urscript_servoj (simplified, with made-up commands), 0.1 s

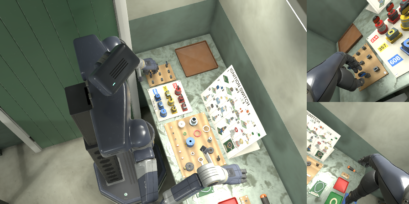R joints 92 80 -47 103 85 -97 5, 380 -445 445, 0 0 -100, 100 0 0, 96, tips 15 -12 123, 21 106 124, 4 106 125, -13 107 122, -28 104 102. L joints 3 -36 26 119 26 -49 -32, 277 337 67, 0 16 -99, -100 -2 0, 21, tips 15 -28 125, 23 -65 125, 6 -65 125, -10 -40 66, -21 -39 60. Torso joints 708. Base. Camera 23 -690 1838, 11 42 -90, 96 -29 -2
right: servoj([1.6086, 1.4019, -0.8182, 1.7921, 1.4847, -1.6969, 0.0791])
right: rq_move(0)
right: set_thumb([0.015, -0.012, 0.123])
right: set_index([0.021, 0.106, 0.124])
right: set_middle([0.004, 0.106, 0.125])
right: set_ring([-0.013, 0.107, 0.122])
right: set_little([-0.028, 0.104, 0.102])
left: servoj([0.0512, -0.6271, 0.4593, 2.0705, 0.4508, -0.8516, -0.5638])
left: rq_move(198)
left: set_thumb([0.015, -0.028, 0.125])
left: set_index([0.023, -0.065, 0.125])
left: set_middle([0.006, -0.065, 0.125])
left: set_ring([-0.010, -0.040, 0.066])
left: set_little([-0.021, -0.039, 0.060])
set_torso([0.708])
set_base([0.000, 0.000, 0.0000])

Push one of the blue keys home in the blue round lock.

left: servoj([0.0585, -0.6261, 0.4284, 2.0394, 0.4138, -0.8108, -0.5562])
left: rq_move(200)
left: set_thumb([0.015, -0.029, 0.125])
left: set_ring([-0.010, -0.040, 0.065])
left: set_little([-0.021, -0.040, 0.059])
